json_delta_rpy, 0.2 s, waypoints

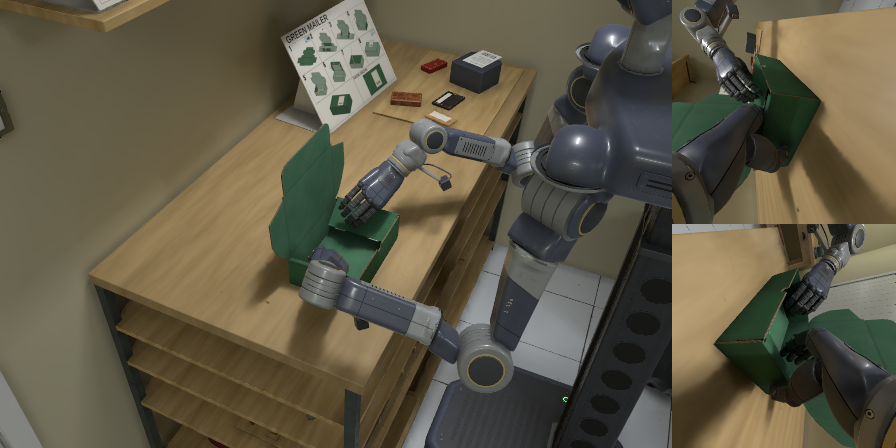R 500 21 874, 58 7 -81, -1 100 8, 48, tips 15 16 124, 21 80 126, 4 78 125, -12 79 122, -28 81 109. L 497 239 847, 56 -16 -81, 16 98 -8, 3, tips 11 -42 121, 21 -61 124, 3 -59 126, -12 -59 121, -28 -60 109. Base. Camera 71 1046 1762, 33 -70 -64, -90 -43 0

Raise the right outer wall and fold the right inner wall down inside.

{"right": {"position": {"x": 1.3, "y": 0.6, "z": -6.0}, "rotation": {"roll": -1.7, "pitch": 0.2, "yaw": 0.0}, "grip": 0.44, "thumb": {"thumb_x": 0.1, "thumb_y": 2.0, "thumb_z": 0.0}, "index": {"index_x": 0.2, "index_y": -1.0, "index_z": 0.0}, "middle": {"middle_x": 0.0, "middle_y": -5.5, "middle_z": 0.0}, "ring": {"ring_x": 0.0, "ring_y": -5.5, "ring_z": 0.0}, "little": {"little_x": 0.0, "little_y": -6.7, "little_z": 0.0}}, "left": {"position": {"x": 1.1, "y": -0.2, "z": -11.0}, "rotation": {"roll": 0.1, "pitch": 1.1, "yaw": 0.1}, "grip": 0.01, "thumb": {"thumb_x": 6.8, "thumb_y": -21.4, "thumb_z": -9.6}, "index": {"index_x": -0.2, "index_y": 10.8, "index_z": -3.7}, "middle": {"middle_x": 0.9, "middle_y": 9.8, "middle_z": -3.9}, "ring": {"ring_x": 0.9, "ring_y": 3.4, "ring_z": -1.2}, "little": {"little_x": 0.8, "little_y": 1.4, "little_z": -0.4}}, "base": {"forward": 0.6, "left": 0.0, "turn_left": 0.0}}
